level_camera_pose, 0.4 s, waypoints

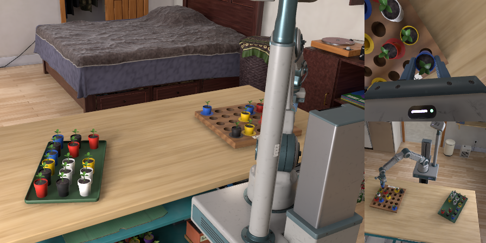R 480 688 1703, 1 99 17, 100 1 -8, 40. Base. Camera 779, 1 40 92, 100 -3 0
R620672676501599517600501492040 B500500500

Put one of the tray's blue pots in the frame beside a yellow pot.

R620682676501599517600501492052
